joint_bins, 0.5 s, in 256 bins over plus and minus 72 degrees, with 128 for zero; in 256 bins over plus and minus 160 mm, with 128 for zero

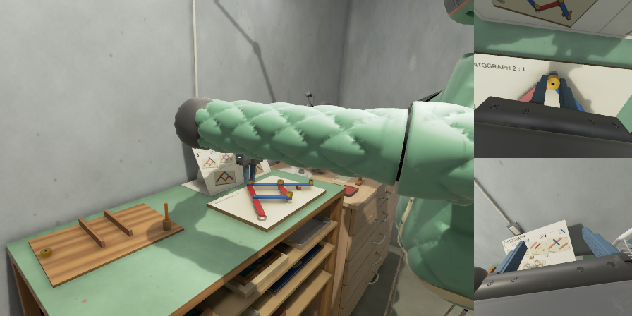R joints -28 56 47 127 49 -34 -146, 623 -668 1182, 100 -3 -7, -5 -97 -23, 110. L joints 92 -8 -102 81 -87 78 61, 663 -363 938, 0 0 -100, -45 -89 0, 23. Torso joints 693. Camera 308 676 1345, 35 -89 -28, -93 -37 0

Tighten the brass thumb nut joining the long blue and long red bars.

128 128 128 128 128 128 128 255 127 128 130 128 126 130 21 0 128
